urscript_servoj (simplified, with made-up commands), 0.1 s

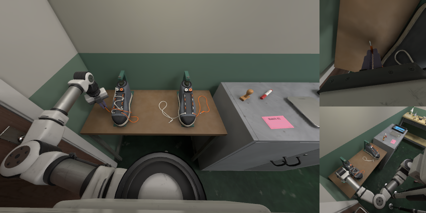R joints -83 86 87 86 93 90 -38, 685 371 64, 4 -2 -100, 59 -81 4, 6. Torso joints 616. Base. Camera 246 1 602, 63 1 -77, 1 -100 0
servoj([-1.4573, 1.5048, 1.5222, 1.4938, 1.6177, 1.5734, -0.6606])
rq_move(242)
set_torso([0.616])
set_base([0.000, 0.000, 0.0000])

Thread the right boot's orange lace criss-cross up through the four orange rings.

servoj([-1.4963, 1.5503, 1.4888, 1.5610, 1.5797, 1.5978, -0.2693])
rq_move(254)
